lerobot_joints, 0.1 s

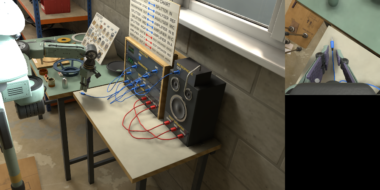R joints -89 105 91 106 -96 -93 -137, 600 321 61, -10 18 -98, 86 51 1, 21. Torso joints 618. Base. Camera 69 -1115 954, 47 71 -52, 86 -51 7
{"j1.pos": -88.6, "j2.pos": 104.8, "j3.pos": 91.5, "j4.pos": 106.1, "j5.pos": -95.7, "j6.pos": -93.0, "j7.pos": -137.3, "grip.pos": 17, "t1.pos": 617.5, "forward.pos": 0.0, "left.pos": 0.0, "turn_left.pos": 0.0}

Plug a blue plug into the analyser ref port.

{"j1.pos": -88.6, "j2.pos": 104.4, "j3.pos": 92.5, "j4.pos": 105.3, "j5.pos": -95.4, "j6.pos": -92.6, "j7.pos": -139.4, "grip.pos": 18, "t1.pos": 617.6, "forward.pos": 0.0, "left.pos": 0.0, "turn_left.pos": 0.0}
